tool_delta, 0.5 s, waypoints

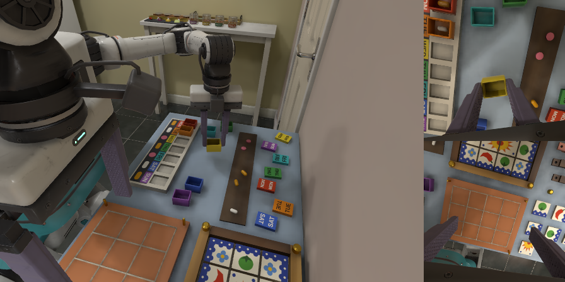R -134 281 168, 0 100 0, -14 0 -99, 128. L 18 435 552, -1 100 -1, 100 1 7, 42. Base. Camera 504, 2 62 78, 100 -3 0

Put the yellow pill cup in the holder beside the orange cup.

R499499500 L562420497507495530495 B500500500
